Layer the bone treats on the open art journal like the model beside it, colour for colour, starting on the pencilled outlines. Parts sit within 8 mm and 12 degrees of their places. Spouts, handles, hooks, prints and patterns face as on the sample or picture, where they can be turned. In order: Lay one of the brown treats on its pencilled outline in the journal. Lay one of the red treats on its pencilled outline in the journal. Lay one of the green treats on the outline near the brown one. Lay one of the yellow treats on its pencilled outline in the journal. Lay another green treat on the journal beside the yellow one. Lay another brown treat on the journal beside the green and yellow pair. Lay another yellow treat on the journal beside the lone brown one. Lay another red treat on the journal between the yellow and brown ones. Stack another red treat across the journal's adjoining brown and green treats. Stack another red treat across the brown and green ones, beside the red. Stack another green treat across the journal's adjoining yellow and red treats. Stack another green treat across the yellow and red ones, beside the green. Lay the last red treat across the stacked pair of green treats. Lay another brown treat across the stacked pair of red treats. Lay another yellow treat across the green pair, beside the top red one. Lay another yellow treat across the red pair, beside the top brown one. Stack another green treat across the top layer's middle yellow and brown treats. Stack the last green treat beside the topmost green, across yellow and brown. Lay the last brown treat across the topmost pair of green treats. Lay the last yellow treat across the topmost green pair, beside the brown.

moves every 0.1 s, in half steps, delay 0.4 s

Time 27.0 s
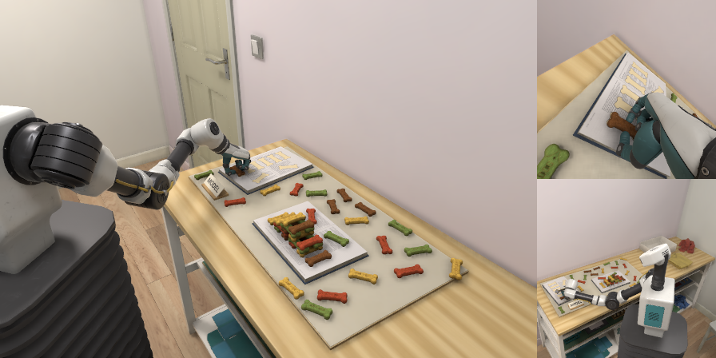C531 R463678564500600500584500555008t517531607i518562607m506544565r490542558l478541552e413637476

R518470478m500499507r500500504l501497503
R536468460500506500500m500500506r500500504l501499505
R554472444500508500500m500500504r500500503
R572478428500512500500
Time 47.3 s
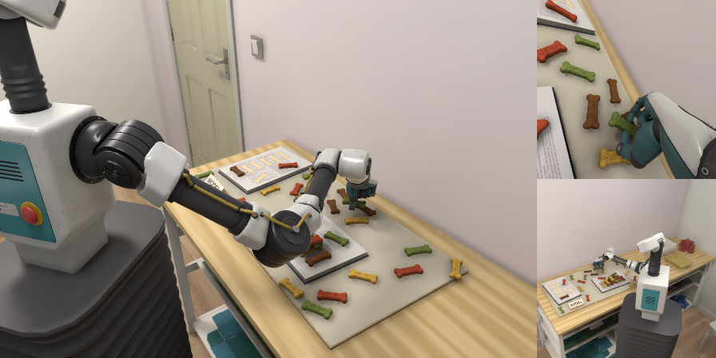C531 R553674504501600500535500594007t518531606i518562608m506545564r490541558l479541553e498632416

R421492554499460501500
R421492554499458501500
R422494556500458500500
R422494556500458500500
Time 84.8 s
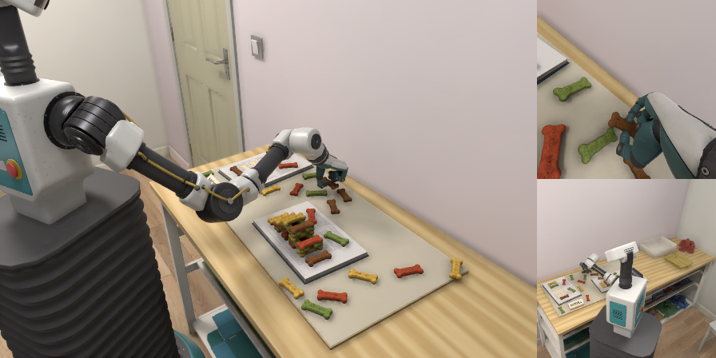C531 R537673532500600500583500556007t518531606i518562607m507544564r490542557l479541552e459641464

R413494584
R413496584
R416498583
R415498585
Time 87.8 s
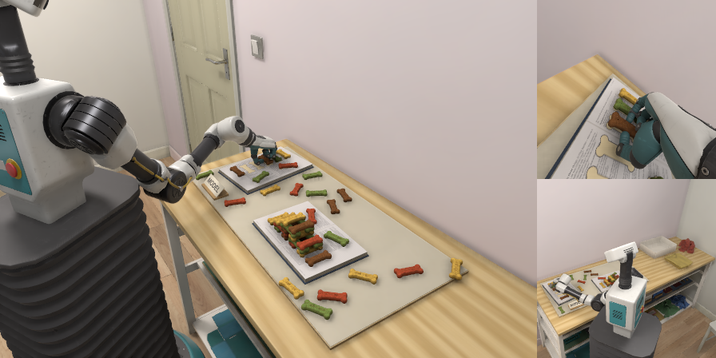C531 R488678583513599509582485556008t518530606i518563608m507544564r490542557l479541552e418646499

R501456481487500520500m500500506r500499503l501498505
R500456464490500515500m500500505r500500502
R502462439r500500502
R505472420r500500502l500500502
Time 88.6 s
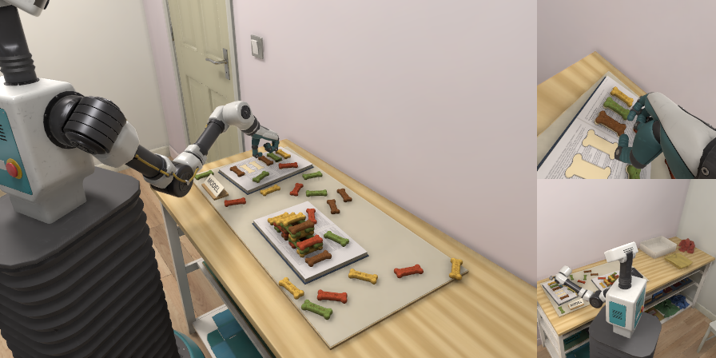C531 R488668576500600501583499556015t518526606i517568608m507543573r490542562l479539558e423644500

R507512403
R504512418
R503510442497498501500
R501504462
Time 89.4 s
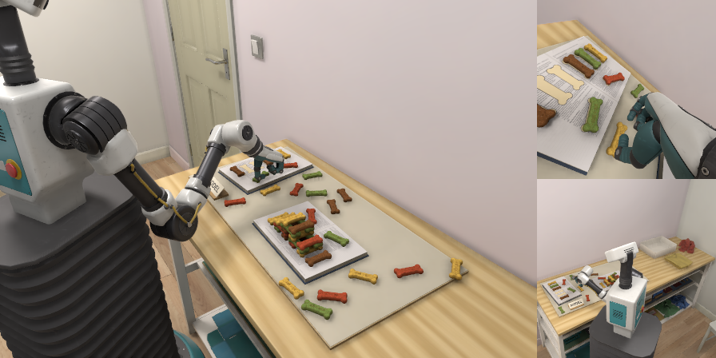C531 R491670539500600500582500557015t518526606i517568608m507543574r490541566l479539560e429658468

R498496499t500499501i500501502m499500501
Rt500494509i500509511m499501512
Rt500481517i500523517m498509532
Rt500472516i504531513m499538547
Rt499472507i506523505m501559536
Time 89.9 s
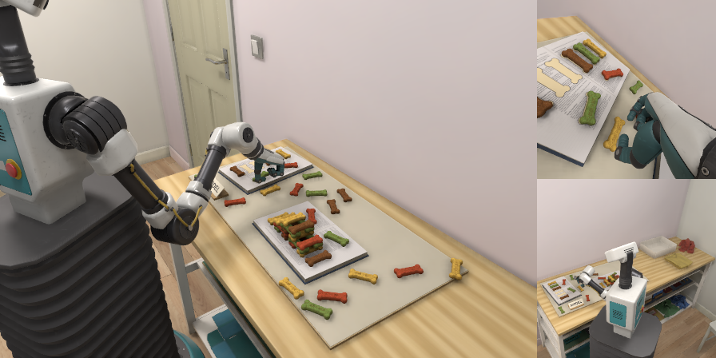C531 R491670537500600500582500557015t518526607i517568608m507543574r490541566l479539560e430658465

Rt498480499i506510500m502544517
Rt498490498i503505499m502526501
Rm500511499
hold
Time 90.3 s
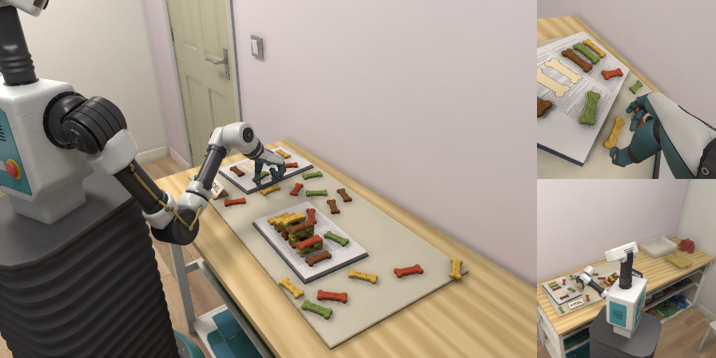C531 R491670537500600500582500557065t518502625i519598626m504565618r490541566l479539560e430658465

hold
R497498501t500501500i501498500m500498500
R497504501t500511501i501489500m500488500
R498512499t500509501i500490500
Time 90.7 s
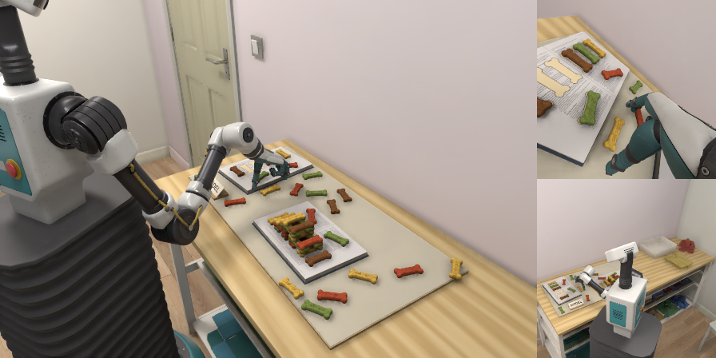C531 R491670537500600500582500557096t515488623i523605625m506604625r490541566l479539560e430658465

R498522499501502498500t500508500i500496499m500494500
R498528499t500502500m500499500
R497528501t500507501i500498501m500496501l500500499
R497522501t499502500i500498500m500498500l501500500
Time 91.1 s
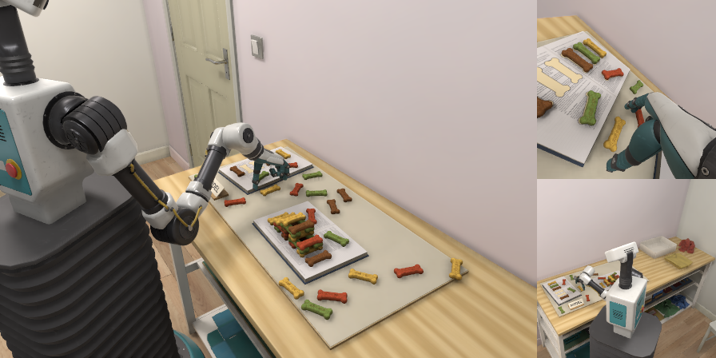C531 R491671537500600500582500557088t515494624i524596626m506598625r490541566l479539560e430658465

R497514501
R498508499
Rt500499500
Rm501502500
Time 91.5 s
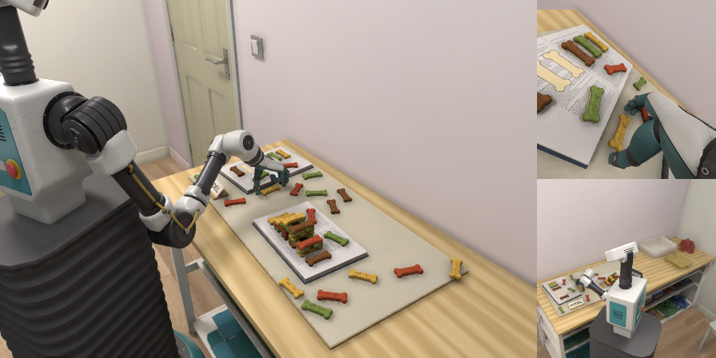C531 R492677537501600500583499556077t515501625i524594626m506593625r490541566l478539559e428659463

hold
Rt500498500m501502501
R496504499
Rt500506500i500494500m500495500
Rm500495500
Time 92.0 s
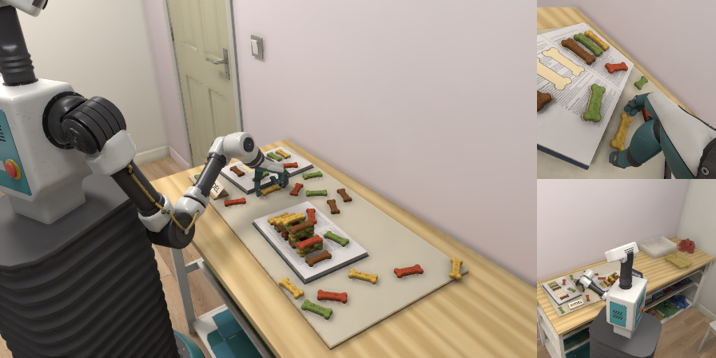C531 R492678537500600500583499556076t515501624i524593625m506592625r490541566l479539559e428659463

Ri500495500
Rt500507500i500495500m500495500
Ri500495500
Rt500507500i500495500m500495500
Rt500503500i500499500m500495500
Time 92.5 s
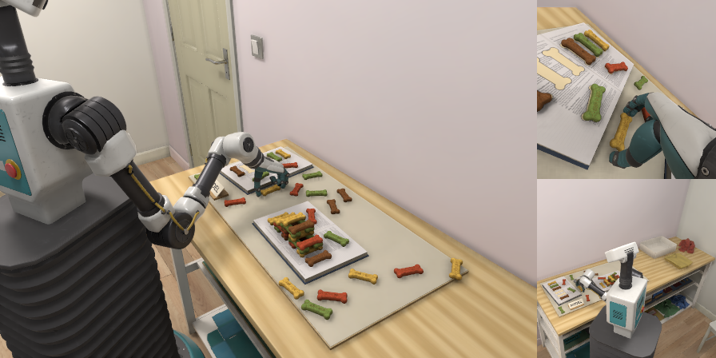C531 R492678537501600500583499556073t515502624i524588625m506591625r490541566l479539559e428659463

hold
Rm500495500
Rm500495500
hold
Rm500495500
Rt500507501i500498500m500499500
Rt500511501i500496500m500497500r500500498l500501498
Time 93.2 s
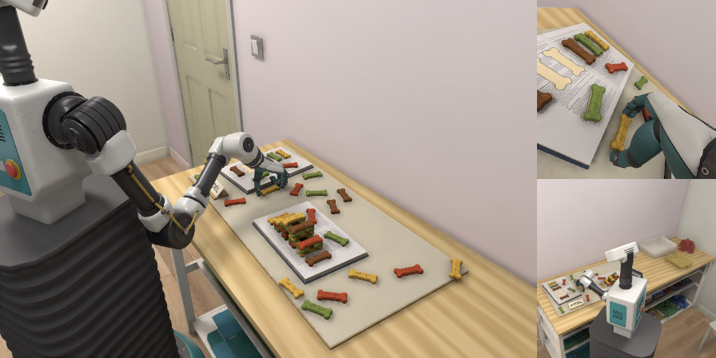C531 R492678537501600501583499556068t515503624i524585625m507587625r490541566l479539559e428659463

Rt500516500i500493500m500495500r500500497l500500497
hold
Ri499494500r500500497l501500497
Rt501514500i499493500m500495500r500500497
Rl501501498
Rt501514500r500500497l500500498
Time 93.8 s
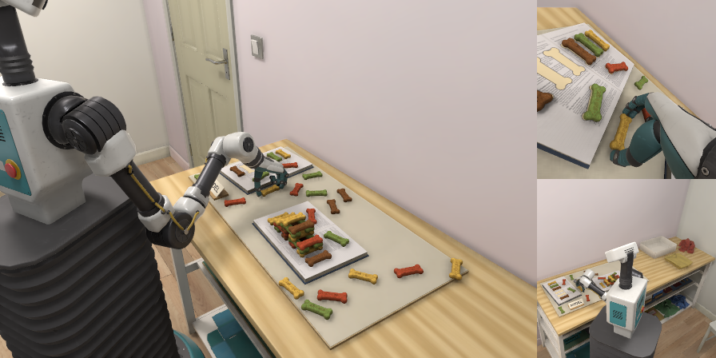C531 R491677537501600500583499556066t515504624i524584625m507586625r490541563l479539557e428659463

hold
Rr499501497l500500498
R498500499499500502500
R498496499
R497490501r500501499l500501499
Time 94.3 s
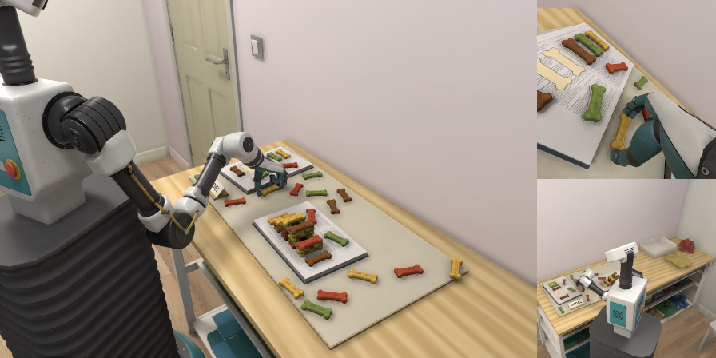C531 R491677537501600500583499556065t515505624i524584625m507585625r491540560l479540554e428659463

R496484502500498500500
R494474506500492500500
R492466509500486500500r500501499l500501499
R487460516500478500500
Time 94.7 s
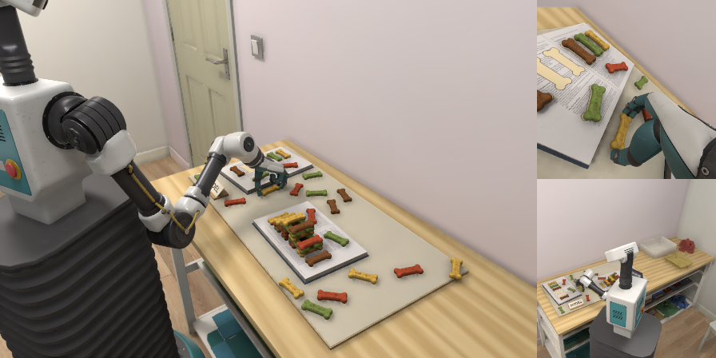C531 R491677537500600500583500556064t515505624i524584626m507585625r490541557l479540552e428659463

R484462521500472500500
R482470527500466500500
R480478530500462500500
R479486532500458500500
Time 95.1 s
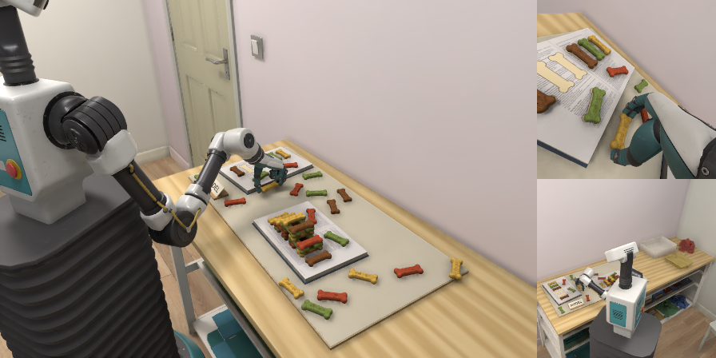C531 R491674538500600500580500560064t515505624i524584626m507585625r490542556l478541551e429658464

R477490531500458500500
R477494531502460501500
R477494531502460501500
R477496531500460500500
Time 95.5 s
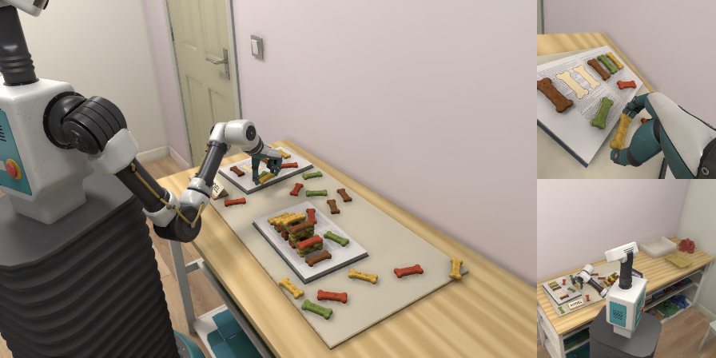C531 R488668543500600500565500576064t515505624i524584626m507585625r490543556l478541551e432657467

R479496532500458500500
R479496532500460500500
R477496531502460501500t502513500i499492499
R477496531502460501500
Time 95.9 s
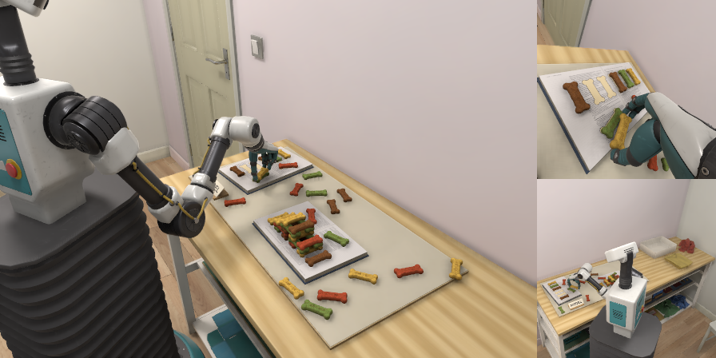C531 R484667549500600500541500591064t515505624i524584626m507585625r490543556l478541551e434655470

R477496531500458500500
R477496531500458500500
R477496531500460500500
R480496530502460501500
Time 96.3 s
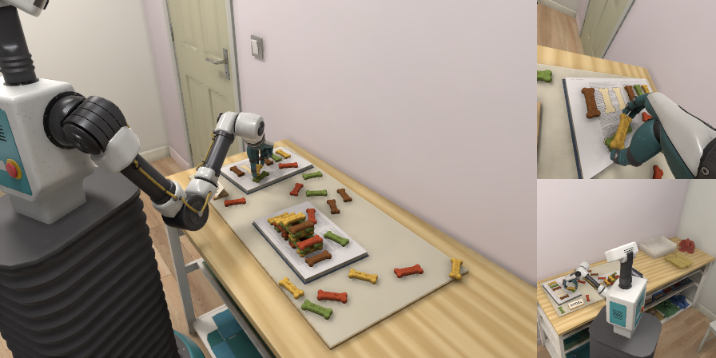C531 R480667556500600500515500599064t515505624i524584625m507585625r490543556l478541551e436653474

R479496532502460501500
R477496531500460500500
R477498531500460500500
R480498527500464500500
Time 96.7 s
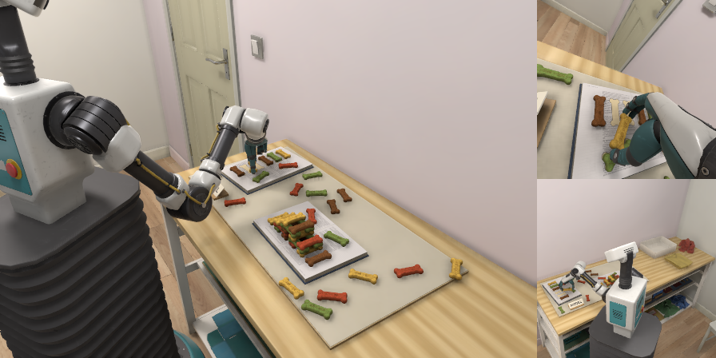C531 R476667562500600499487500599064t516505624i524584625m507585625r490543556l478541551e438650481

R486498522500470500500
R487496516500478500500
R492496509501486498500
R493496503
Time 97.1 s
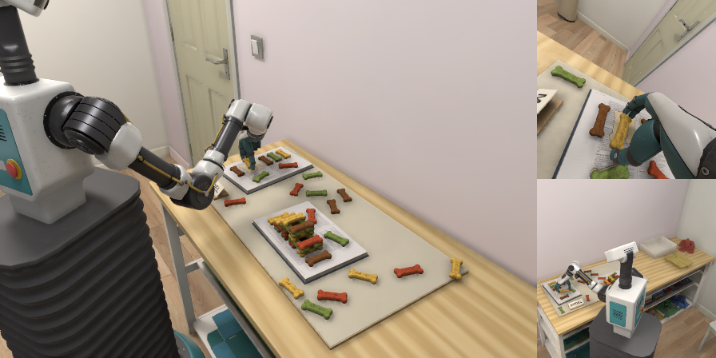C531 R472667568499600500460500592064t516505624i524584625m507585625r490543556l478541551e439645489

R496498499500498500500
hold
hold
hold
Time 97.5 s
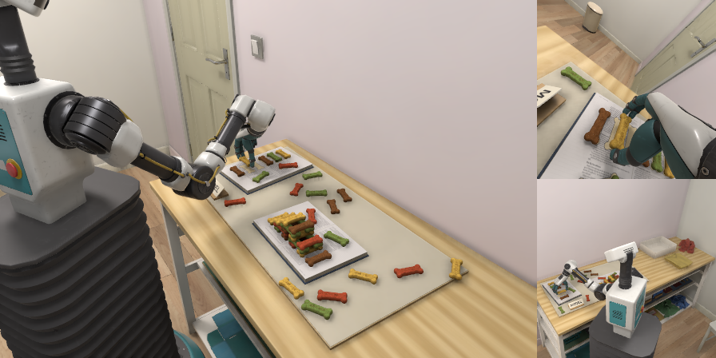C531 R470667572500600500446500584064t516505624i524584625m507585625r490543556l478541551e439642494

R500504500501500498500
R502514501501498498500
R500522500t500513500i499492500m500495499
R500522500
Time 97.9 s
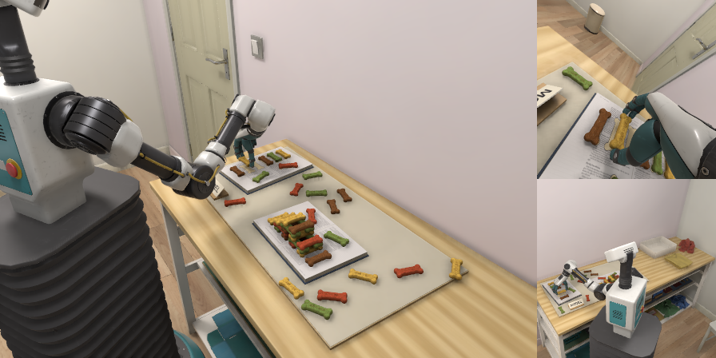C531 R470668572499600500445500583064t516505624i524584625m507585625r490543556l478541551e439642494

R498518499
R497512501
hold
hold
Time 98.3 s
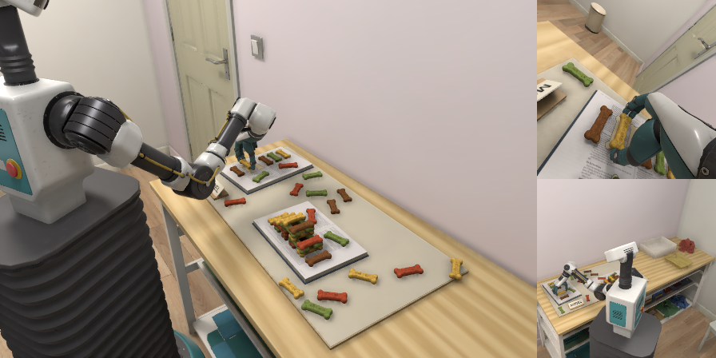C531 R471671572500600500444500583064t515505624i524584625m507585625r490543556l478541551e439642494

R497496498
hold
hold
Rt500507500i500496500m500498500
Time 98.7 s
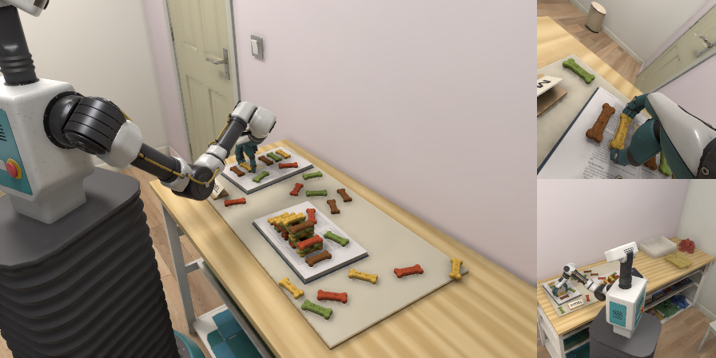C531 R471674572500600500444500583064t515505624i524584625m506585625r490543556l478541551e439642493

R498494499t500499500i500499500m500499500
Rt500498500i500502500m500502500
R498492499t500496500i500504500m500504500
R497490501t500495500i500509500m500509500r500499502l500499501
R498486499t500497500m500507500r500497503l501498505
R499476490500496500500t500499500r500498506l500499504
R502466475500494500500t500501500i500501500r500499504l500499503
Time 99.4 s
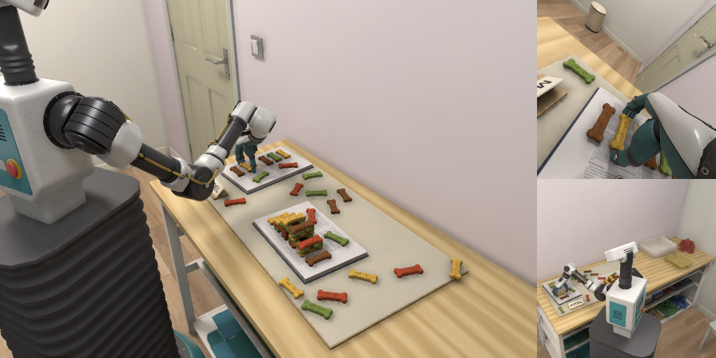C531 R471673572500600500444500583067t515503624i524585625m506585625r490543556l478541551e439642493

R507458454500486500500r500500503l500499504
R513456434500480500500t500501500r500500502l501499504
R520458412500474500500r500500502
R523464397500470500500r500500502
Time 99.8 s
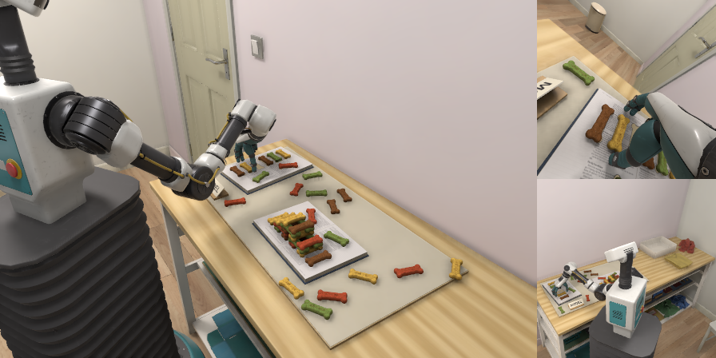C531 R471671571500600500444500583080t515499624i524593625m507593625r490540560l478540554e439642493

R523468390498468499500r500500502l500500501
R522470387497466501500r500500502
R523472386499466502500
R523476386499466502500
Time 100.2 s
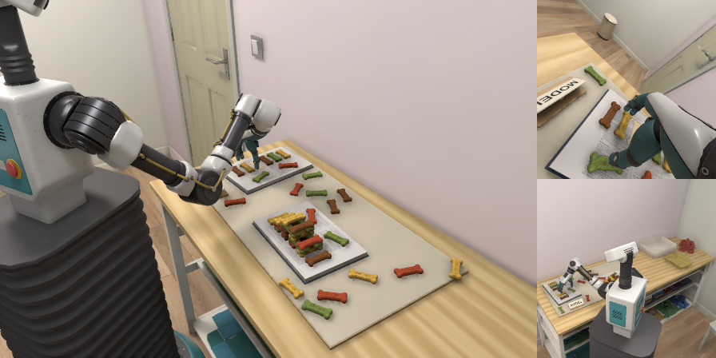C531 R473664560500600501434500575079t515500624i524594625m507593625r490540563l479539559e446643485

R524478384499466502500
R523482386499466502500
R524484384499466502500
R523488386499466502500
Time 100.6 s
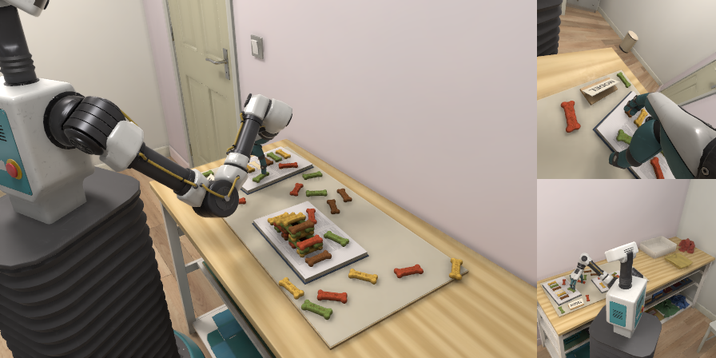C531 R478658538501600500419501559079t515500624i524594625m507593625r490540566l478539559e459640466

R521490396500468500500
R516492415500474500500
R512494438499482502500
R507496461499488502500
